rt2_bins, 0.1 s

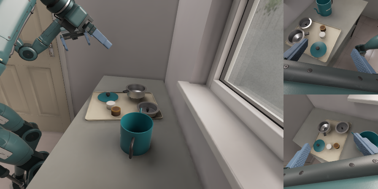R 380 -374 1136, 77 8 -63, -4 -98 -17, 110. L 446 -10 1048, -6 -77 -64, -91 30 -27, 110. Base. Camera 133 -839 1200, 64 62 -46, 72 -68 9

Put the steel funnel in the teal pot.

0 128 128 128 128 128 128 0 128 128 128 128 128 128 0 128 121 130
